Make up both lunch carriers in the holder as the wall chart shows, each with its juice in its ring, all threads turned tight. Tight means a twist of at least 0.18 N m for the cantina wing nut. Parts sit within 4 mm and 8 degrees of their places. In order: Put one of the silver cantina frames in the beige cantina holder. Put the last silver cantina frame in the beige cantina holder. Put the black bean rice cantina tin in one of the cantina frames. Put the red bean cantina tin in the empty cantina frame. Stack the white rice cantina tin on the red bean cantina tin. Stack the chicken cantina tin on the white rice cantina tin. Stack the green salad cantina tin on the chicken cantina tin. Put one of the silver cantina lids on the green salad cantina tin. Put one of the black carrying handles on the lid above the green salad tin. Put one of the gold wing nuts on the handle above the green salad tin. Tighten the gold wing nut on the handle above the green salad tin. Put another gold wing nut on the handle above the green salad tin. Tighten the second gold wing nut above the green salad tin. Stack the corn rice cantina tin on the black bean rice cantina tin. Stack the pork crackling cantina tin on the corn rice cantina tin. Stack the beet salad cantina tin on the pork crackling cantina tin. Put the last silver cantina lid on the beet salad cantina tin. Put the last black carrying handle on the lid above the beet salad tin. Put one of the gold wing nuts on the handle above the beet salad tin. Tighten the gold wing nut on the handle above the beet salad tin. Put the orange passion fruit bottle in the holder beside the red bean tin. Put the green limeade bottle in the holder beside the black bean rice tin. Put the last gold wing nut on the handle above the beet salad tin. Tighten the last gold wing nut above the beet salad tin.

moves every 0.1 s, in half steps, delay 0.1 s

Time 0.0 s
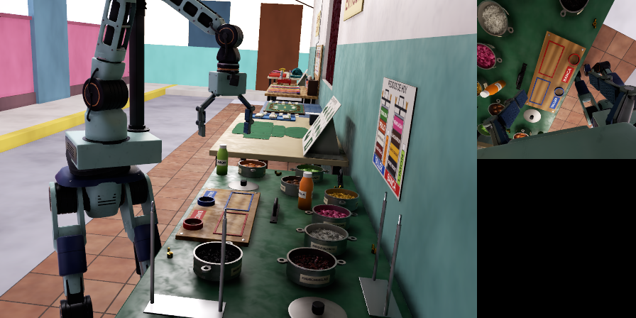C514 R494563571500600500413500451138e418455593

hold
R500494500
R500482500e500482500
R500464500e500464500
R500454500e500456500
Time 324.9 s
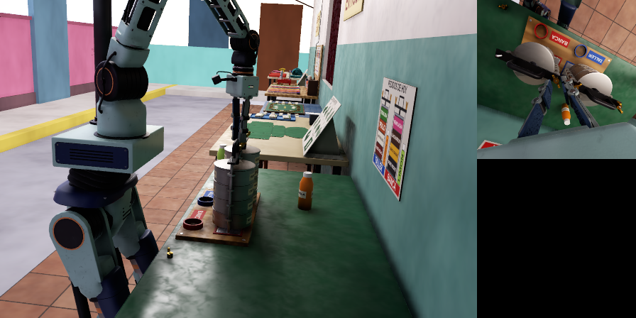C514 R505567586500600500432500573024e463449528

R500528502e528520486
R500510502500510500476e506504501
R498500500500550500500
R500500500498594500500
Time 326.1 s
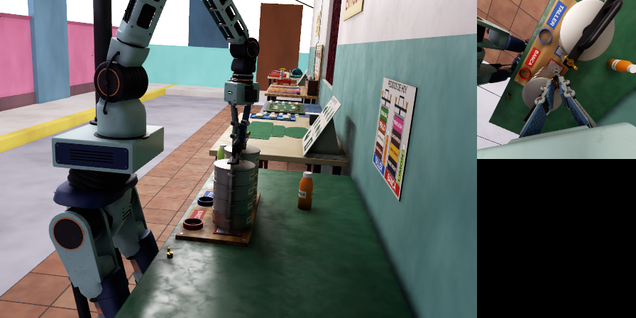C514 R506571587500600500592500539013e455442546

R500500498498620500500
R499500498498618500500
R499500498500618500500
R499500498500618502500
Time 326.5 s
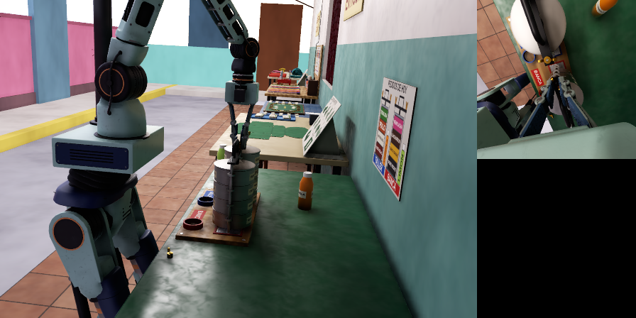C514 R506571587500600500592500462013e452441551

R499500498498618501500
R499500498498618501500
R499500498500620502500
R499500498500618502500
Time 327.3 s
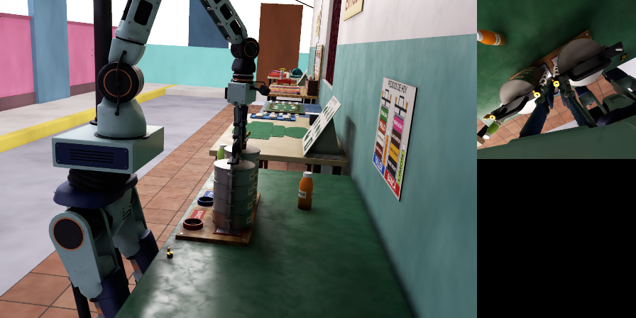C514 R506571587500600500442500418013e450440556

R499500498500618500500
R498500500500620502500
R500500500498620501500
R500500500498618500500e501500502
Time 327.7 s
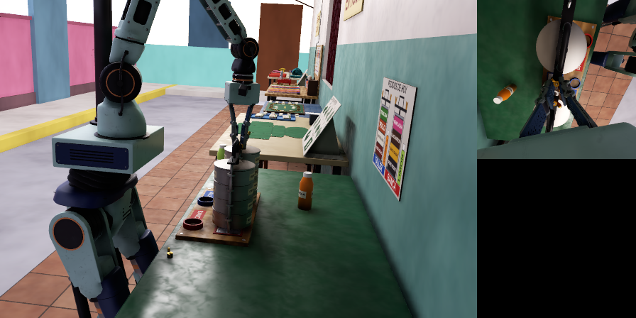C514 R506571587500600500400500494013e449440558

R500500500498618500500
R500500498500610500500
R500500498500570500500
hold
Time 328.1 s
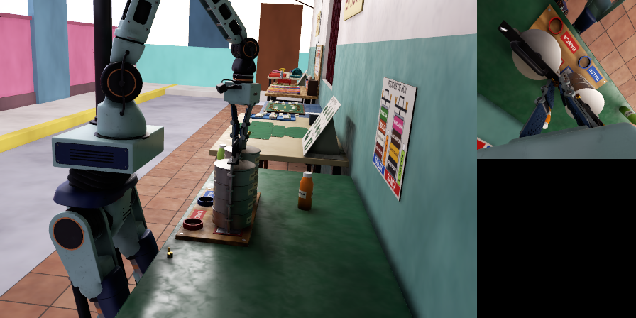C514 R506571587500600500430500571013e449440559

hold
hold
R500500498500500500511
hold
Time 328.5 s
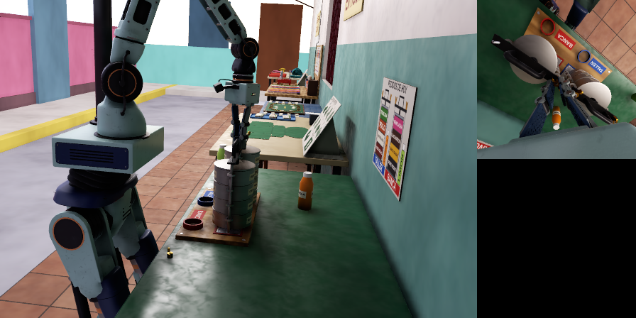C514 R506571587500600500431500572015e449440559

hold
hold
R500490502500472500500
R500470502500426500500
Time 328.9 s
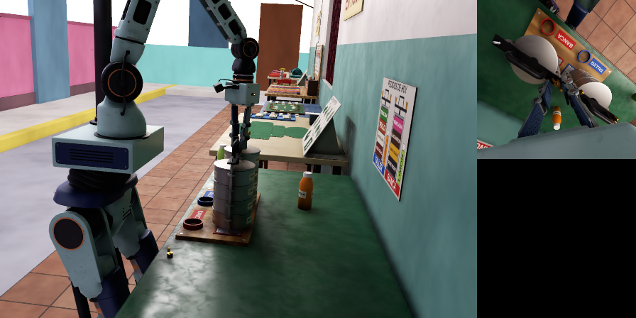C514 R506570587500600500425500567024e448440559

R500468500500392500500
R500482500500382500500
R502496500500380500500
R502500500502382500500
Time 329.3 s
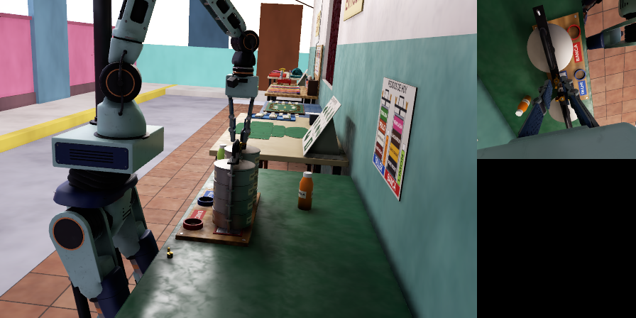C514 R506566587500600500403500477024e446439557

R500500500502382500500
R500500500500382500500
R500500500500380500500
R500500500500380500500
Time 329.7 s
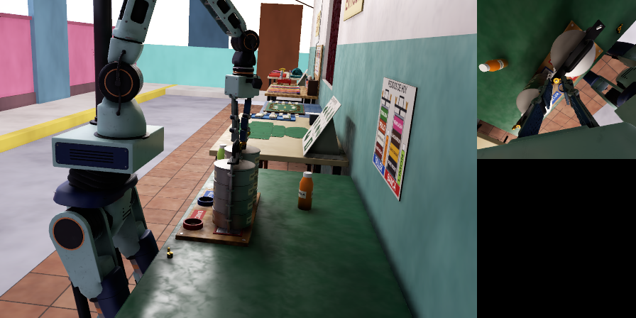C514 R506566587500600500448500415024e446439556

R500500500500382500500
R500502500500382500500
R500500500502382500500
R500500500502382500500
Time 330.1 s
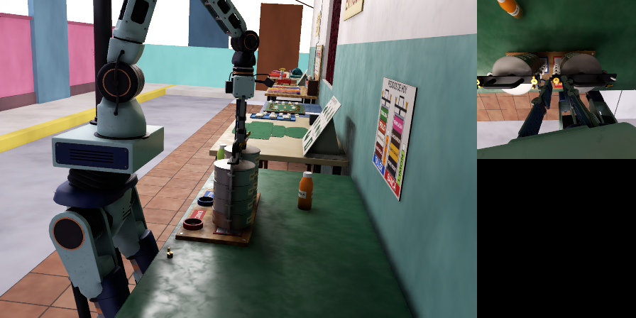C514 R506566587500600500534500406024e447439554

R500500500500382500500
R500500500500380500500
R500500500500382500500
R500500500500382500500
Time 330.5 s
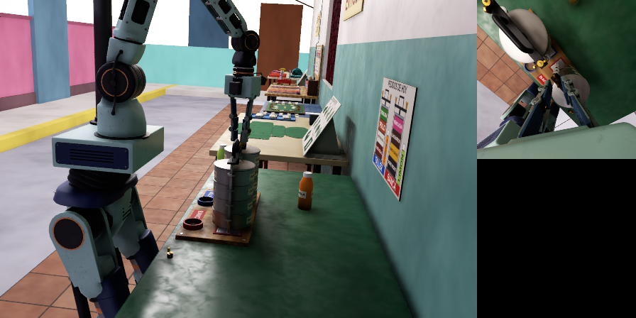C514 R506566586500600500595500468024e448439553

R500500500500382500500
R500500500500382500500
R500500500500382500500
R500500500502382500500
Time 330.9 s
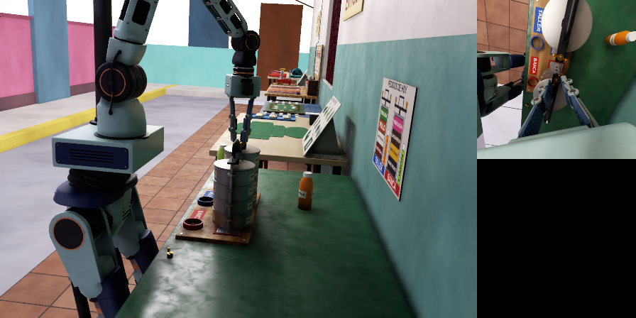C514 R506566587500600500584500554024e449440551

R500500500502382500500
R500500500500382498500
R500500500500382498500
R500500500502382500500
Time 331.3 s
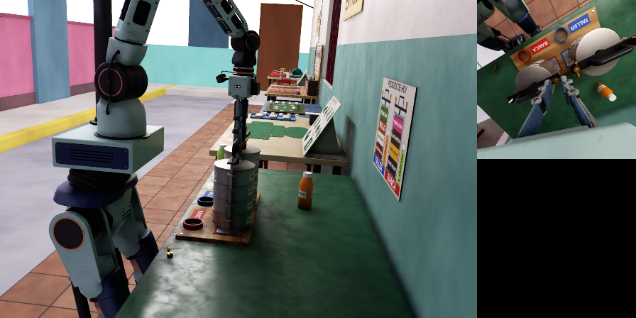C514 R506566587500600500511500599024e450440548

R500500500500390500500e512506474
R500500500500406500500e519510463
R498500500500418500500e535520438
R500510500502438500500e551530422
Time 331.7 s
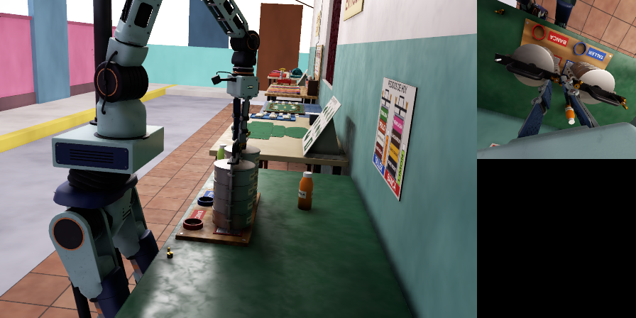C514 R505566587500600499441501580024e455443539

R502530500502472500500e557534442
R500534502500494500500e544526471
hold
R498502500500528500476e503504495
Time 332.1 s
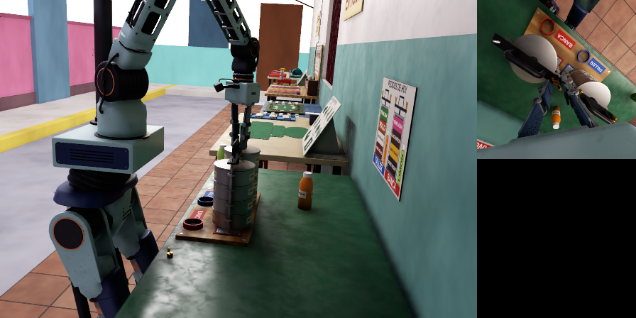C514 R506571587500600500431500572024e464448531

R500500498500574500500
R500502498500608500500
R500500502498618500500
R500500500500620500500
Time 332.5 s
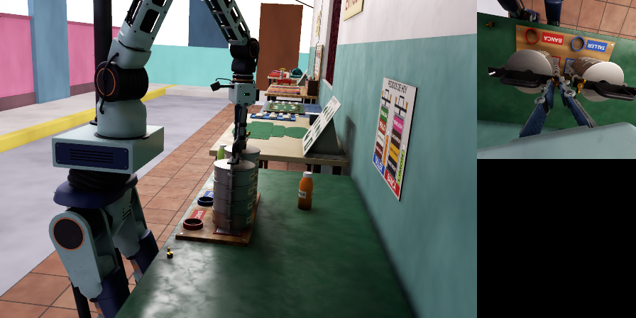C514 R506571587500600500494500600013e460445537

R500500500500618500500
R500500500498618501500
R500500500498618501500
R500500500498620501500
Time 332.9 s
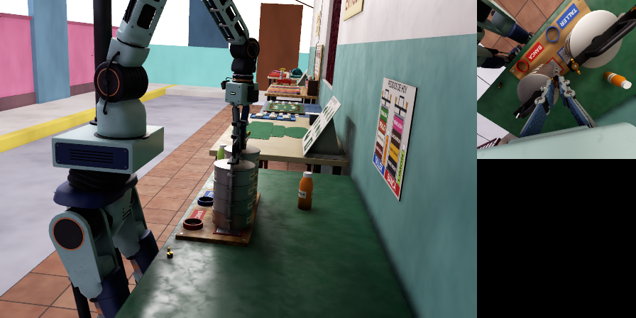C514 R506571587500600500574500567013e456442545

R500500500498620500500
R500500500498618500500
R500500500498618500500
R500500498500618502500
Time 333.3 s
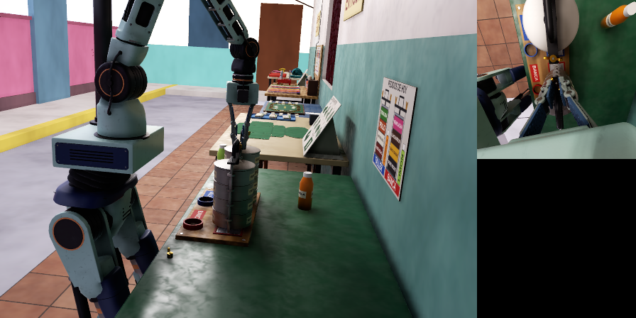C514 R506571587500600500599500484013e453441550

R499500498500618502500
R499500498498618501500
R498500500498620501500
R499500498498620501500
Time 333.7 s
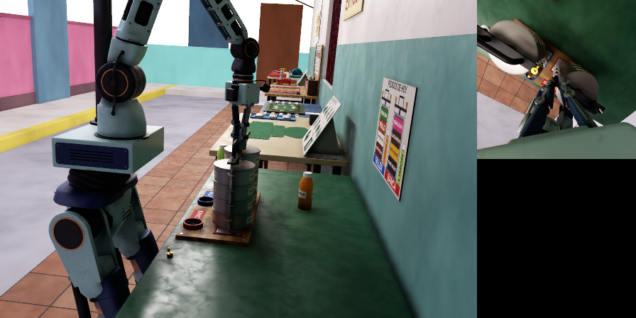C514 R506571587500600500549500413013e451441553

R499500498500620500500
R499500498500618500500
R498500500498618500500
R498500500498618501500
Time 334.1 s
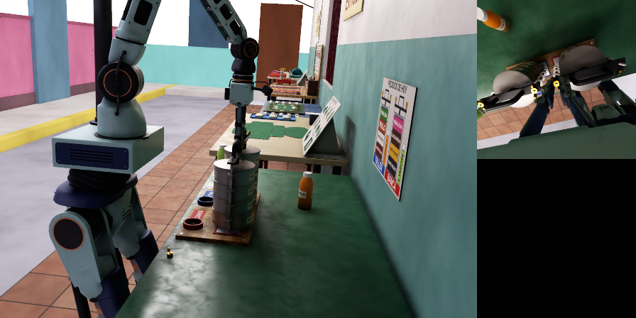C514 R506571587500600500463500407013e450440556

R499500498500620502500
R499500498500618500500
R498500500498620500500
R500500500498620500500
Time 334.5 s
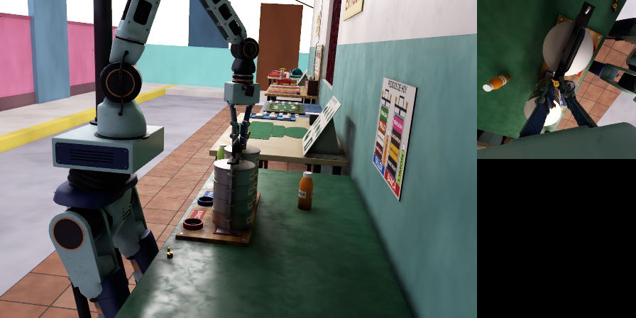C514 R506571587500600500404500472013e449440558

R500500498498618500500
R500500498500618500500
R500500498500620500500
R500500498498592500500
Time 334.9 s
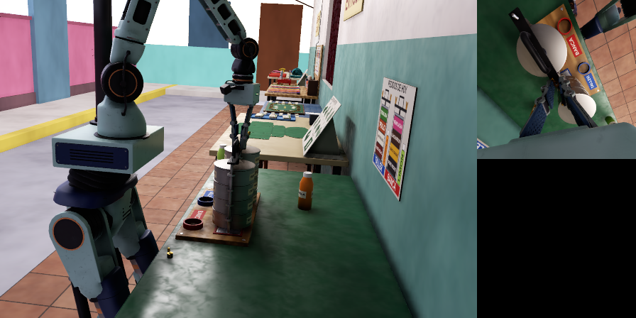C514 R506571587500600500418500557013e448440560

R500500498500544502500
hold
hold
R500500500498500500511
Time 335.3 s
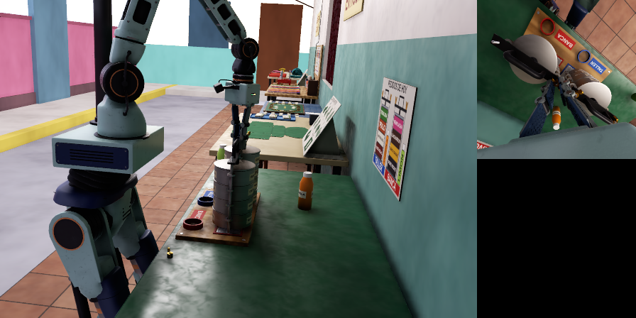C514 R506571587500600500431500572013e448440561

hold
hold
R500500500
R500496500500490500500
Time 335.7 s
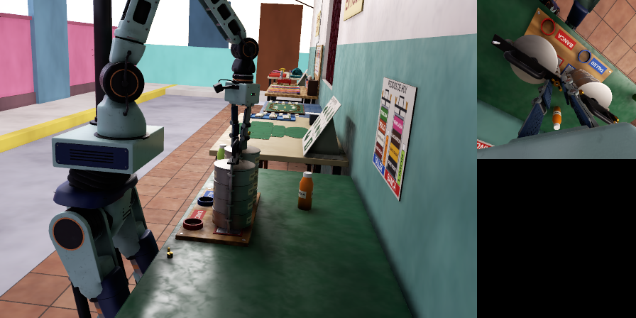C514 R506571587500600500431500572024e448440561

R500480500502450500500
R500466500502406500500
R500474500500384500500
R500492500500382500500
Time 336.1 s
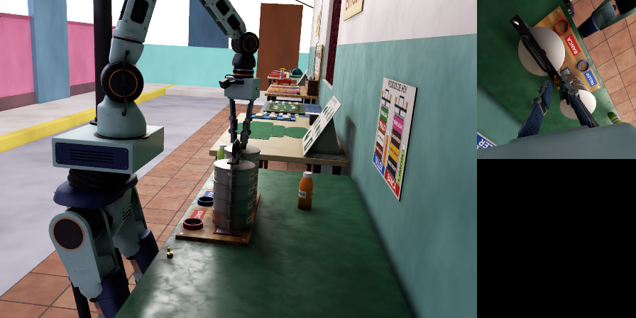C514 R505566587500600500401500510024e445439558

R502500500500380500500
R500500500500382500500
R498500500500382500500
R500500500500382500500
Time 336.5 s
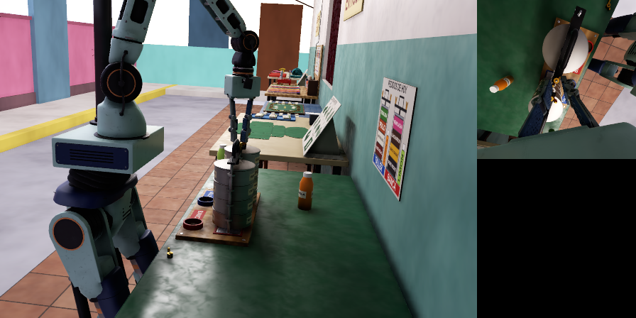C514 R505566586501600500429500429024e445439557

R502500500502380500500
R500500500501380502500
R500500500500382500500
R500500500500380500500
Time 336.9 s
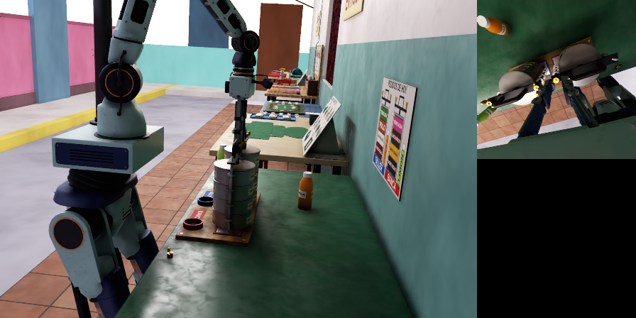C514 R506566587500600500501500400024e446439556

R500500500500382500500
R500500500500382500500e507500487
R500500500500382500500
R500500500502382500500
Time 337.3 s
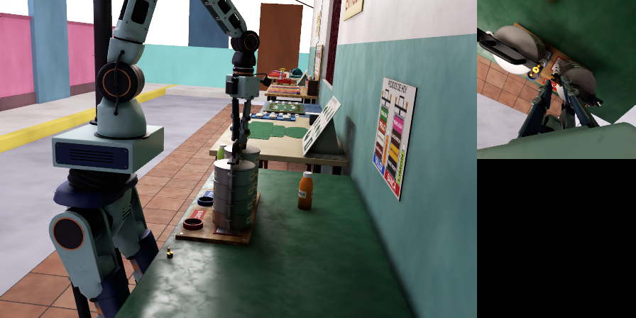C514 R506566586500600500578500438024e447439554

R500500502502380500500
R500500500500382500500
R500500500500382500500
R500500500500382500500
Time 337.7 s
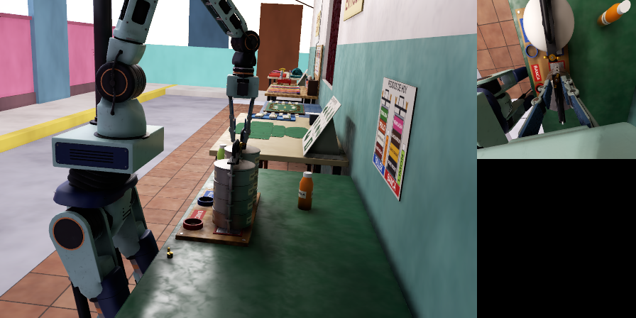C514 R506566587500600500597500523024e448440552

R500500500500380500500
R500500500502380500500
R500500500502380500500
R500500500500382498500
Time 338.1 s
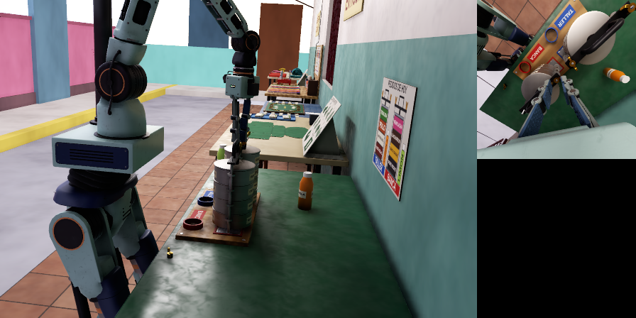C514 R506566587500600500542500591024e450440550

R500500500500382498500
R500500500500386500500
R500500500502410500500
R500500500502434500500
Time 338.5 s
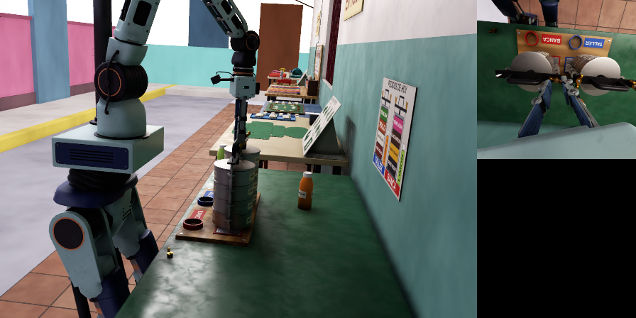C514 R506566587500600500464500593024e451440547

R498500500500446500500e521510464
R498500500500448500500e542522428
R502508499500460500500e552532420
R502528500500480500500e552534445
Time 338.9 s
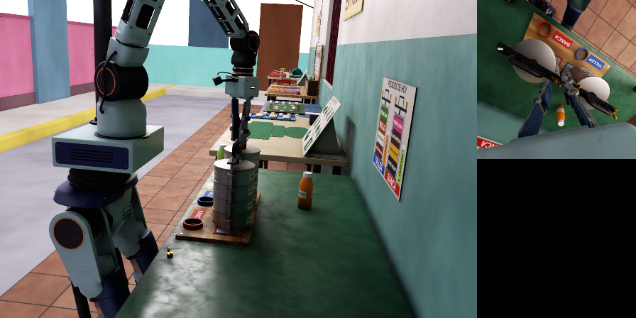C514 R506567586500600500431500573024e458445535

R500534502e541526473
R500520502
R500504500500522500476e508504494
R500500500500566500500e494494507
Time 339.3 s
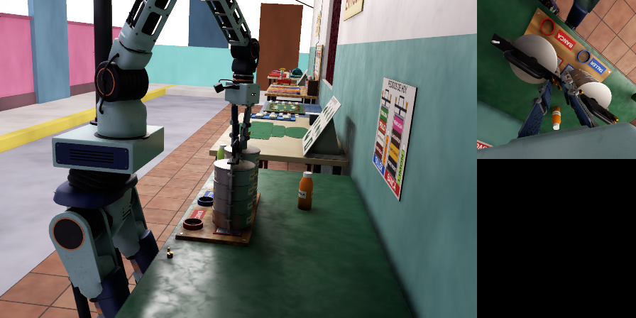C514 R506571587500600500435500576023e464448531

R500500500500600500500
R498500500500610500500
R498500500498612500500
R500500500498612500500
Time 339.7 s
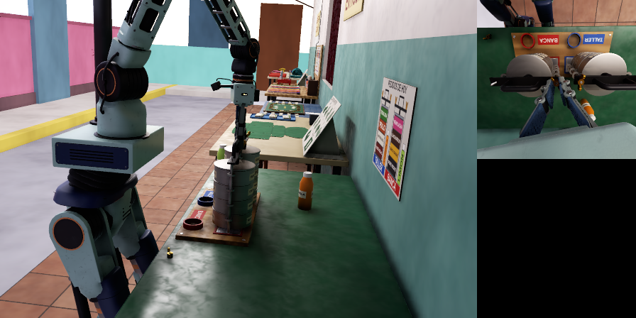C514 R506571587500600500508500600013e459444538

R500500500498614500500
R500500500500612500500
R500500500500612502500
R500500500498610501500
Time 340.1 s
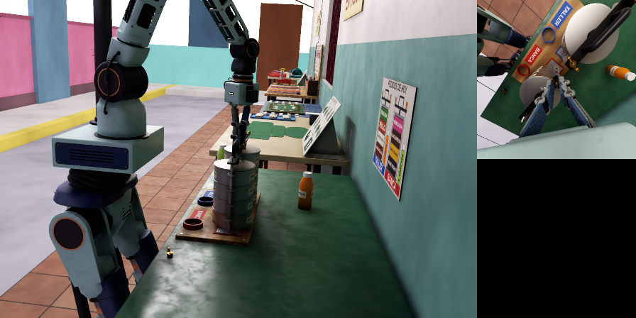C514 R506571587500600500581500559013e455442545

R500500500498610501500
R500500500498612500500
R500500500498606500500
R500500500500590502500
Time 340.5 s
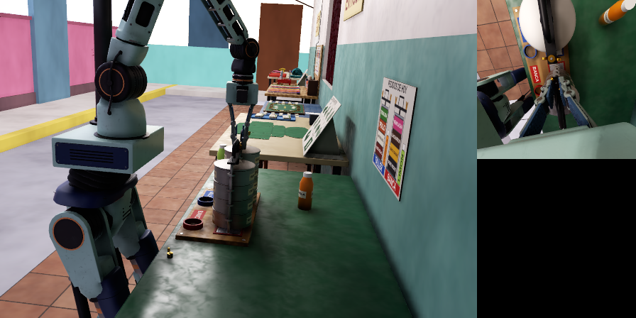C514 R506571587500600500598500481013e453441550

R500500500500580502500
R500500500500576500500
R500500500500560500500
R500500500500532500500
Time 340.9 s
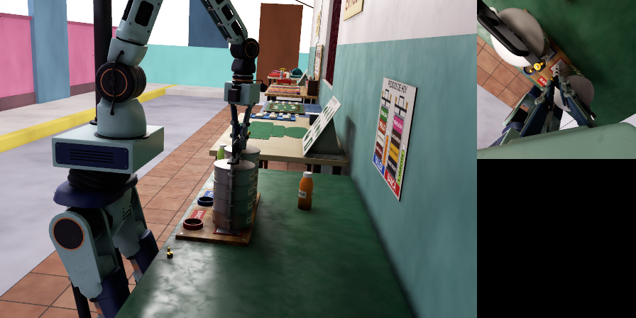C514 R506571587500600500575500434013e452441552

hold
hold
R500500500500502500511
hold
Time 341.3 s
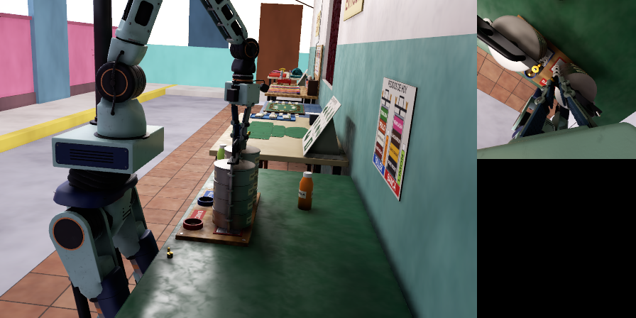C514 R506571587500600500573500431014e452441552

hold
hold
hold
hold
R500478500
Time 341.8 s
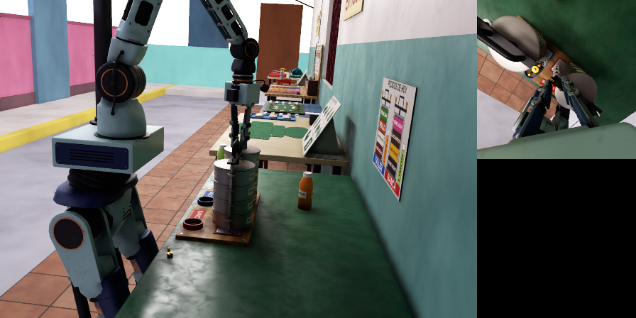C514 R506571587500600500572500431024e452441552

R500452500
R500432500
R504426501
R519444509
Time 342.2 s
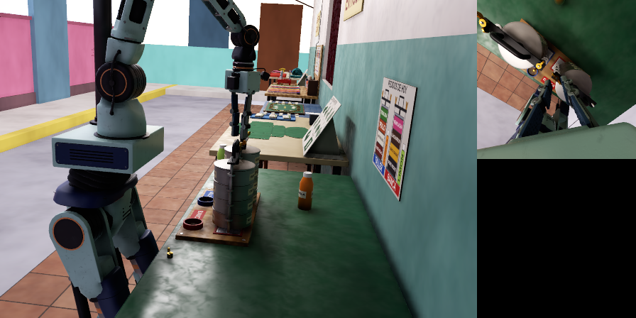C514 R506558587501600500572500431024e442438553

R535470519500498502500
R559502530
R575526538500496500540
R579544541500496500540
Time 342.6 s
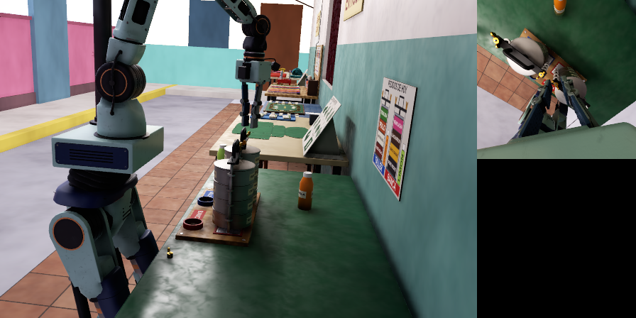C514 R519558594500600500574500433031e454441553

R578550543500496500540
R577554541500496498540
R577556541500496498530
R575558540500496498500
